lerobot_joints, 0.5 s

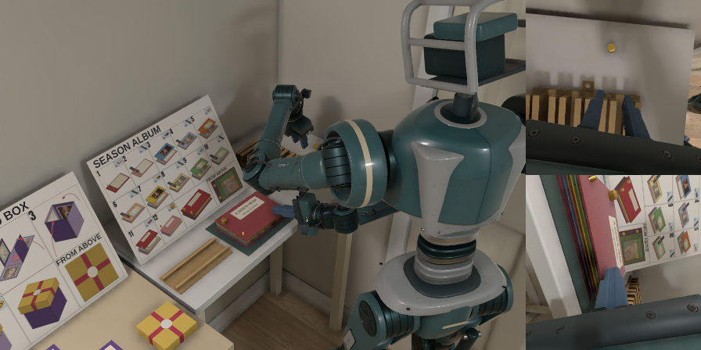R joints 34 -11 -98 78 -38 -53 -6, 342 281 43, 70 65 -29, 21 20 96, 0. L joints 50 23 -42 74 -125 84 -33, 585 139 82, 20 -30 -93, -89 -44 -5, 28. Torso joints 475. Base. Camera -865 652 1155, 76 -21 -62, -26 -96 0
{"right_j1.pos": 33.8, "right_j2.pos": -11.0, "right_j3.pos": -98.1, "right_j4.pos": 77.7, "right_j5.pos": -38.1, "right_j6.pos": -53.0, "right_j7.pos": -5.9, "right_grip.pos": 0, "left_j1.pos": 49.8, "left_j2.pos": 23.1, "left_j3.pos": -42.4, "left_j4.pos": 74.4, "left_j5.pos": -124.8, "left_j6.pos": 83.9, "left_j7.pos": -33.2, "left_grip.pos": 25, "t1.pos": 475.0, "forward.pos": 0.0, "left.pos": 0.0, "turn_left.pos": 0.0}

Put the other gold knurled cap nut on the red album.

{"right_j1.pos": 33.8, "right_j2.pos": -11.0, "right_j3.pos": -98.1, "right_j4.pos": 77.6, "right_j5.pos": -37.8, "right_j6.pos": -52.9, "right_j7.pos": -6.0, "right_grip.pos": 0, "left_j1.pos": 55.2, "left_j2.pos": 9.0, "left_j3.pos": -43.5, "left_j4.pos": 55.1, "left_j5.pos": -132.6, "left_j6.pos": 72.6, "left_j7.pos": -18.6, "left_grip.pos": 25, "t1.pos": 474.8, "forward.pos": 0.1, "left.pos": 0.0, "turn_left.pos": 0.0}
